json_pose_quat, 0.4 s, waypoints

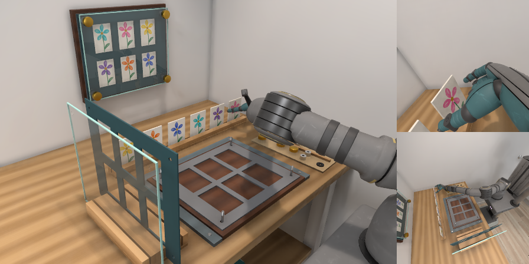R 671 -250 73, 93 0 -36, 0 -100 0, 54, tips 13 -6 104, 13 84 105, 5 37 62. Base. Camera 7 580 511, 64 -62 -45, -68 -73 2
{"arm": {"position": [0.671, -0.250, 0.073], "rotation": [0.001, 0.825, -0.001, 0.565], "gripper": 0.054, "thumb": [0.013, -0.006, 0.104], "index": [0.013, 0.084, 0.105], "middle": [0.005, 0.037, 0.062]}, "base": [0.000, 0.000, 0.000]}

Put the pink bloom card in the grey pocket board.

{"arm": {"position": [0.686, -0.250, 0.066], "middle": [0.005, 0.036, 0.062]}}
